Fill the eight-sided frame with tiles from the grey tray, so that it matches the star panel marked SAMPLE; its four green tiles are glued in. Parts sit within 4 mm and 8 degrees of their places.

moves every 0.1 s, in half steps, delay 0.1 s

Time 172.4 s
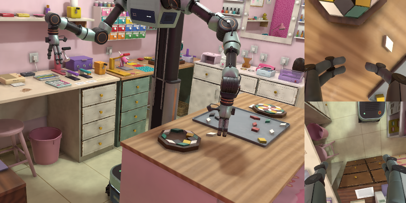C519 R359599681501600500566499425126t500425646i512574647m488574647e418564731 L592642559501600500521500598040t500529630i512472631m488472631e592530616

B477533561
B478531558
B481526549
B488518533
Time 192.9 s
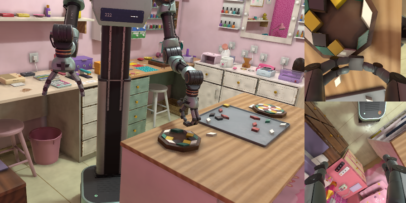C519 R414598534500600500597500523126t500425646i512574647m488574647e399564608 L551643581500600500449500586026t500524630i512480631m488480631e529573657

L480516478
L493504496497502501500
hold
hold
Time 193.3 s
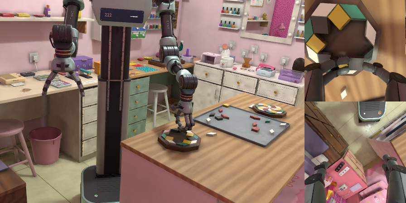C519 R414598534500600500597500523126t500425646i512574647m488574647e399564608 L545646574500600501454500589026t500524630i512480631m488480631e525571650

hold
hold
L501498503
L502500504
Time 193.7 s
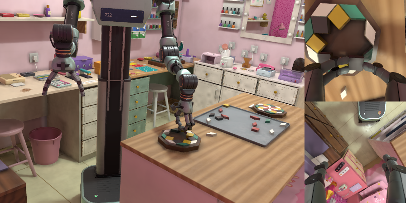C519 R414598534500600500597500523126t500425646i512574647m488574647e399564608 L545646574500600500454500589026t500524630i512480631m488480631e525572650

hold
hold
hold
hold
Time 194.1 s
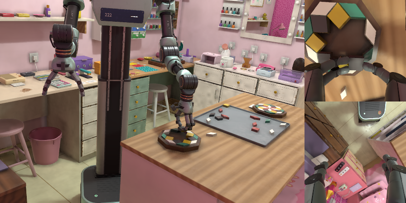C519 R414598534500600500597500523126t500425646i512574647m488574647e399564608 L545647575500600500454500589026t500524630i512480631m488480631e525572650

L500500500
L500506500
L500514500
L499518502
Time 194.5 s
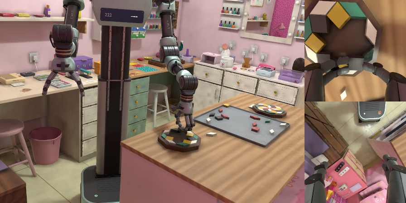C519 R414598534500600500597500523126t500425646i512574647m488574647e399564608 L545648574500600500454500589026t500524630i512480631m488480631e525571650

L502510504
L503502507
hold
hold
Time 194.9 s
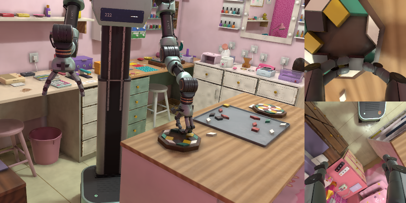C519 R414598534500600500597500523126t500425646i512574647m488574647e399564608 L546650575500600500454500589026t500524630i512480631m488480631e526571650

L499498502
hold
Lt500493497i500506497m500505498
Lt500498499i500502499m500502499
L499500502t500501500i500499500m500499500
Lt500502500i500498500m500498500
L501494503t500504500i500496500m500496500
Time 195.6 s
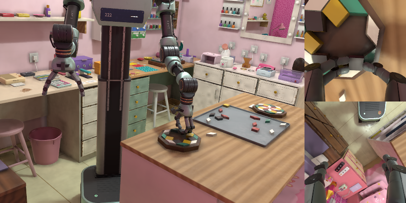C519 R414598534500600500597500523126t500425646i512574647m488574647e399564608 L546651575500600500454500589027t500524630i512480631m488480631e526571650

L503472507t500506500i500492500m500492500
L510454514t500504500
L533458537
L557476564500502500500
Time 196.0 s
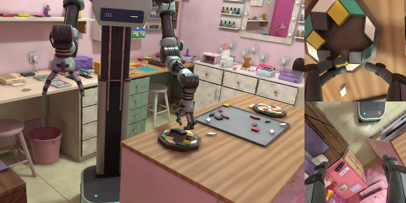C519 R414598534500600500597500523126t500425646i512574647m488574647e399564608 L547644577500600500454500589039t500529630i512473631m488473631e526572652

L571492579
L574496581502504501500t500499500
L574498579i500500499
L570498577500502500500
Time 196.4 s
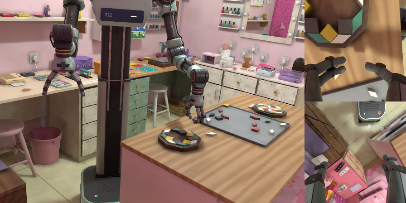C519 R414598534500600500597500523126t500425646i512574647m488574647e399564608 L562642593500600500456500590040t500529630i512472631m488472631e537574667

L572498578500502500500
L572498578500502500500
L572498578500502500500
L571498579500504500500
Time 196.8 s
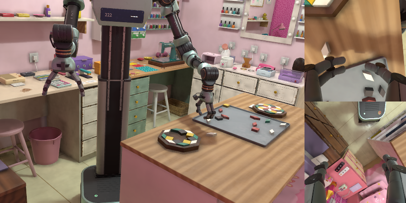C519 R414598534500600500597500523126t500425646i512574647m488574647e399564608 L577642609500600500457500590040t500529630i512472630m488472631e550570682

L571498579
L572498578500502500500
L572498578500502500500
L570498577500502500500
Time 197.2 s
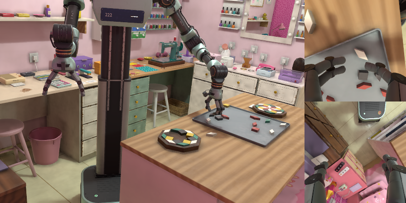C519 R415598534500600500597500523126t500425646i512574647m488574647e399564608 L593643626500600500459500591040t500529630i512472630m488472631e563560695

L563496570500502500500
L548496556500502500500
L525498532
L507498511
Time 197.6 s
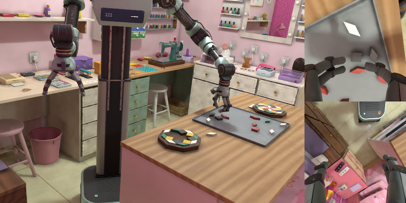C519 R415598534500600500597500523126t500425646i512574647m488574647e399564608 L605642639500600500460500592040t500529630i512472630m488472631e572549702

hold
hold
hold
hold
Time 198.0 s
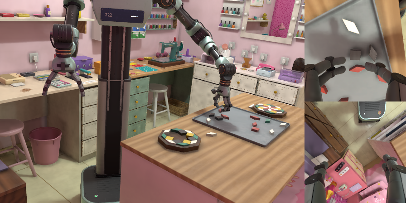C519 R415598534500600500597500523126t500425646i512574647m488574647e399564608 L605642639500600500460500592040t500529630i512472630m488472631e573548703

L496498502
L494498501
hold
hold
hold
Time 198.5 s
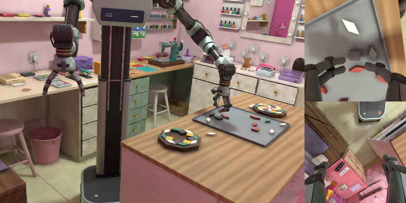C519 R415598534500600500597500523126t500425646i512574647m488574647e399564608 L605643639500600500460500592040t500529630i512472630m488472631e573548703

L499524502
L499550502
L497556501
L497542501
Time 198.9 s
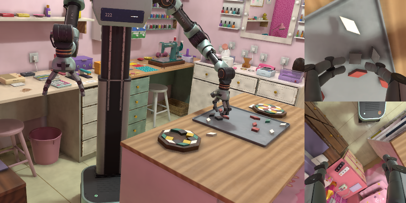C519 R415598534500600500597500523126t500425646i512574647m488574647e399564608 L605650639500600500460500592040t500529630i512472630m488472631e570553700

L497522501
hold
hold
hold
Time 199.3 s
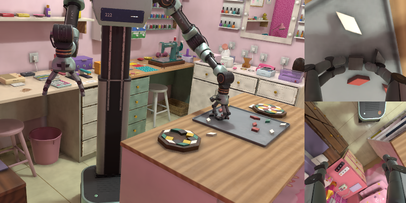C519 R415598534500600500597500523126t500425646i512574647m488574647e399564608 L605654639500600500460500592040t500529630i512472630m488472631e566557697

hold
hold
L500496500
hold
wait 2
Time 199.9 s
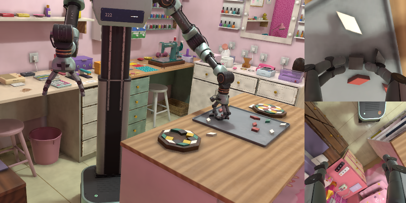C519 R415598534500600500597500523126t500425646i512574647m488574647e399564608 L605654639500600500460500592040t500529630i512472630m488472631e566557697

L498500503
L498502503498502499500
hold
hold
hold
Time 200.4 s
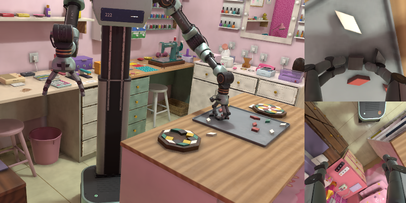C519 R415598534500600500597500523126t500425646i512574647m488574647e399564608 L605654639500600500461501592040t500529630i512472630m488472631e566557697

Lt500495499i500505500m500505499
hold
Lt500496500m500505500
Lt500498500i500505500m500505500
Lt500498500i500505500m500505500
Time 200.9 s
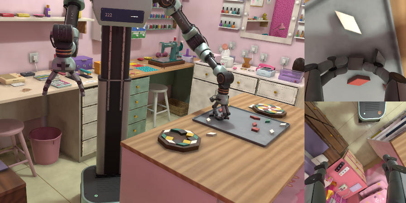C519 R415598534500600500597500523126t500425646i512574647m488574647e399564608 L605654639500600500461500592030t500524629i512477630m488477631e566557697

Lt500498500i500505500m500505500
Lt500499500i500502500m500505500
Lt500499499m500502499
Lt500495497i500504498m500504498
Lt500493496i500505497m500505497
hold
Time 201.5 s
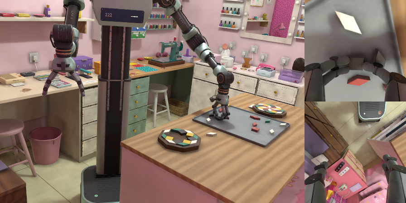C519 R415598534500600500597500523126t500425646i512574647m488574647e399564608 L605654639500600500461500592027t500524630i512480630m488480631e566557697

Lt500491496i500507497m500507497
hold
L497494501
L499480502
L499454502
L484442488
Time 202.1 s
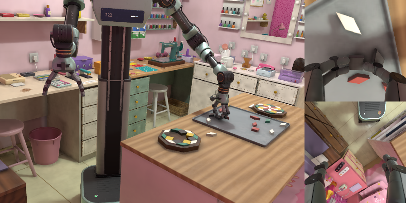C519 R415598534500600500597500523126t500425646i512574647m488574647e399564608 L605652639501600500461500592026t500524630i512480630m488480631e567556698

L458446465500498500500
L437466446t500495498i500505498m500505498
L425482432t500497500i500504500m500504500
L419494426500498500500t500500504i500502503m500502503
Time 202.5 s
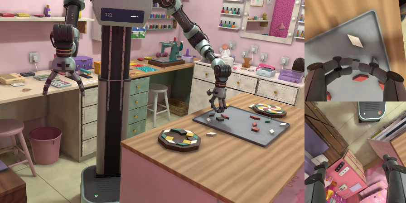C519 R415598534500600500597500523126t500425646i512574647m488574647e399564608 L596643631501600500460501592010t500515626i512487628m488487628e568554700

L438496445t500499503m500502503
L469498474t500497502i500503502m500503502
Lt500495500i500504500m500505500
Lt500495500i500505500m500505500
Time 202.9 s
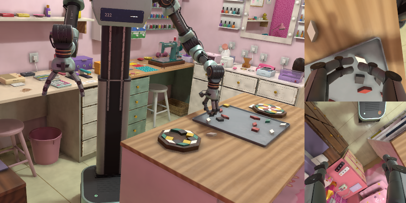C519 R414598534500600500597500523126t500425646i512574647m488574647e399564608 L586643621501600500459500591005t500513629i512490631m488490631e560562694

Lt500502500i500496500m500497500
L515498514500502500500t500512500i500487500m500486500
L537498528500504500500t500519501i500483500m500480500
L560498544500508500500i500484500m500483500
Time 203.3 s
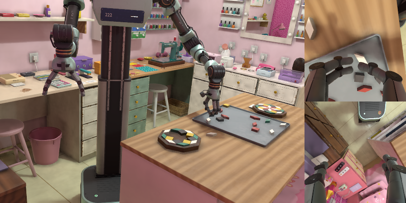C519 R414598534500600500597500523126t500425646i512574647m488574647e399564608 L588643623501600500460500592015t500517629i512485630m488485631e561562694

L574498555500510500500i500490500m500490500
L570498553499508502500
L557498545499506502500
L532498527500504500500
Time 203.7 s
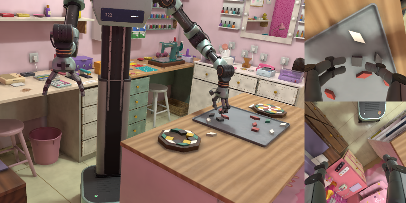C519 R415598534500600500597500523126t500425646i512574647m488574647e399564608 L603643633500600500466500594040t500529630i512472631m488472631e569553699

L511496512
L499496502
hold
Lt500500499
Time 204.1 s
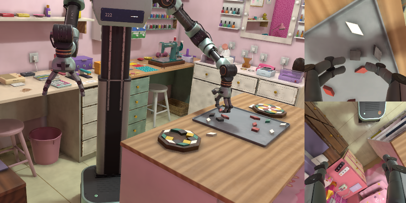C519 R414598534500600500597500523126t500425646i512574647m488574647e399564608 L606643635500600500467500594040t500529630i512472631m488472631e572551699

hold
hold
L496500502
hold
hold
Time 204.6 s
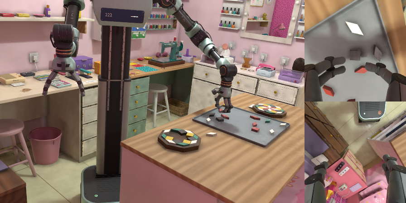C519 R415598534500600500597500523126t500425646i512574647m488574647e399564608 L606643635500600500467500594040t500529629i512472631m488472631e571551699

hold
L498524499
L498552499
L496556500
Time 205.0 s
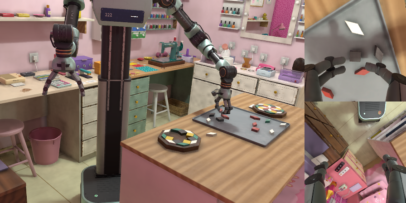C519 R415598534500600500597500523126t500425646i512574647m488574647e399564608 L606647635500600500467500594040t500529629i512472631m488472631e570553698

L497542501
L499522502
hold
L498498503
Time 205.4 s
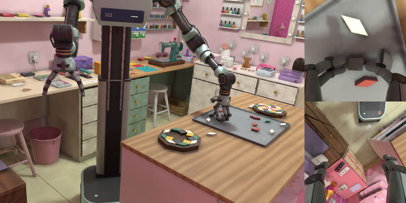C519 R415598534500600500597500523126t500425646i512574647m488574647e399564608 L606655635500600500467500594040t500529629i512472631m488472631e566558693

hold
Lt500495501i500504500m500504500
Li500505500m500505500
Li500505500m500505500
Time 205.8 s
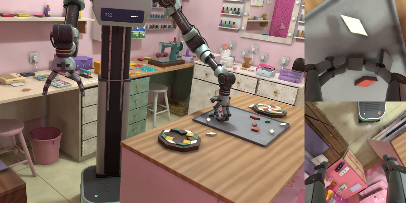C519 R415598534500600500597500523126t500425646i512574647m488574647e399564608 L606655635500600500467500594036t500527630i512474631m488474631e565559693

Lt500497500i500505500m500505500
Li500505500m500505500
Lt500498500i500505500m500505500
Lt500502500i500505500m500501500
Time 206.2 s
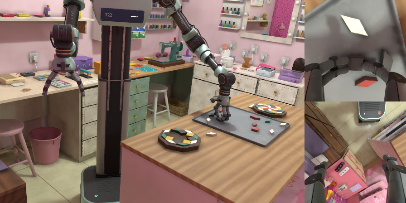C519 R415598534500600500597500523126t500425646i512574647m488574647e399564608 L606655635500600500467500594027t500524630i512480631m488479631e565559693

Lt500499498i500501499m500501499
Lt500497498i500501499m500502499
Lm500502499
Lt500495499i500503499m500504499
L499496502t500495498i500504499
L499490502t500494498m500505499
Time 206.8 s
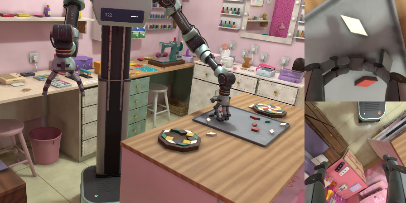C519 R415598534500600500597500523126t500425646i512574647m488574647e399564608 L606655635500600500467500594027t500524630i512480631m488480631e565558693

L497468501t500493497i500505498m500506498
L493446496i500506497m500507497
L473442479
L448452458500498500500t500491496i500507497
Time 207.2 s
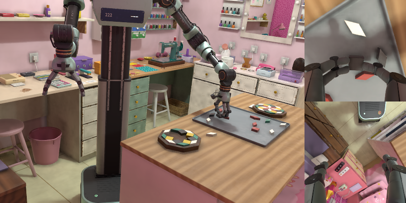C519 R415598534500600500597500523126t500425646i512574647m488574647e399564608 L605647634500600500467500594026t500524630i512480631m488480631e568556696

L428472441500496500500
L420488431500494500500m500508497
L417496429
L417496429500496500500
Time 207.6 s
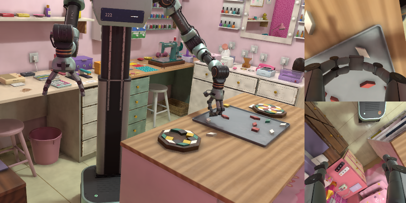C519 R415598534500600500597500523126t500425646i512574647m488574647e399564608 L591643621500600500464500593026t500524630i512480631m488480631e564560694

L416498431500496500500
L419498433500496500500
L419498433500496500500
L417498432500496500500
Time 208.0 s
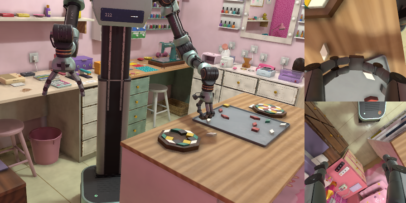C519 R415598534500600500597500523126t500425646i512574647m488574647e399564608 L573643606500600500462500592026t500524630i512480631m488480631e551570683

L421498434500496500500
L418498430500496500500
L419498433500494500500
L419496433
